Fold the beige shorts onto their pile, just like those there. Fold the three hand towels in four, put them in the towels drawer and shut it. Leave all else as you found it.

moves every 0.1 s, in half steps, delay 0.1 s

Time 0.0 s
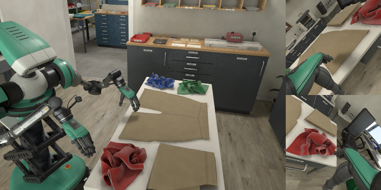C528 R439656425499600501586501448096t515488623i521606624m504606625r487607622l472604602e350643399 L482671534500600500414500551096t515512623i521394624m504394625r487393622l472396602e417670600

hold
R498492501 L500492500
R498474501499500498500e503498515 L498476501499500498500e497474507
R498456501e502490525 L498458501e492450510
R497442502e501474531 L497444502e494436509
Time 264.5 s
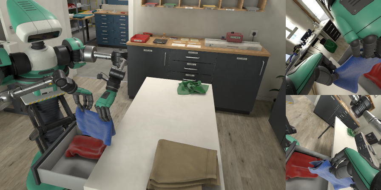C528 R429640479510599490554503584004t514537625i522555625m503557627r487550622l472550609e336609437 L459640459505600495555502584005t518469625i522449626m501450626r487453622l472451609e469600562

R496500498500498500500 L497500499
R490500492 L494500499500498500500
R481498486500496500500 L486500497500494500500
R471498481500492500500 L478500492499492498500
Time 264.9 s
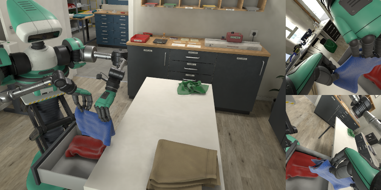C528 R427641478510599490553503585004t514537625i522555625m503557627r487550622l472550609e334609437 L458640458505600495553502585005t517469625i522449626m501450626r487453622l472451609e469600562

R461500473500490500500 L470500491499490498500
R454502465501488502500 L466502488499488498500
R451504460499486503500 L464504485499486498500
R452506459498484501500 L462506482499484498500
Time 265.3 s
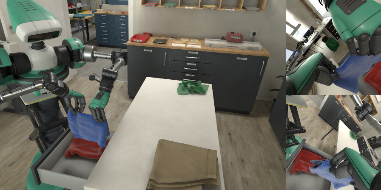C528 R418641470510599491545503589004t515537625i522555625m503557627r487550622l472550609e326611435 L451641455506600495545502589005t517469625i522449626m501450626r487453622l472451609e468599561

R455508460501484502500 L464506481499484498500
R456508462501484502500 L468508480499484498500
R462508463499484503500e469496496 L470510479501484497500e493488478
R465510463499484503500 L473512477501484497500e492486477
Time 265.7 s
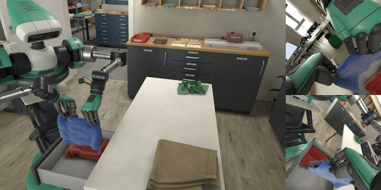C528 R409643462511599493534503594004t515537625i522555625m503557627r487550622l472550609e318611435 L444643451508600495534502594005t517469625i522449626m501450626r487453622l472451609e467597557

R469512463501486502500 L478512476499484498500
R473514462501488502500 L479516475499486498500m504512494
R477524465498492501500 L482522471499492498500
R479534464 L483534470
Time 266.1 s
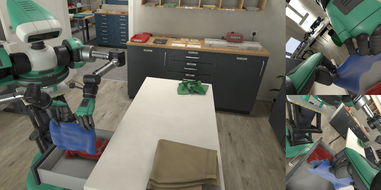C528 R403647454511599494525503597004t515537625i522555625m503557627r487550622l472550609e314612435 L439646445510599496525502597005t518469625i522449626m508449627r487453622l472451609e465597551

R480546465 L485548469500498500500
R483558466 L486558466
R485564469 L488562467
R487564473 L491564470e479526468
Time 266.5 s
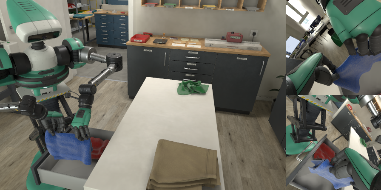C528 R400658447511599494524503597004t515537625i522555625m503557627r487550622l472550609e310616436 L435658438509599496524502597005t518469625i522449626m509449627r487453622l472451609e461602544

R491562475 L492564477e481524474
R494560480 L494560480
R495562484 L497560485
R496560486 L499558487
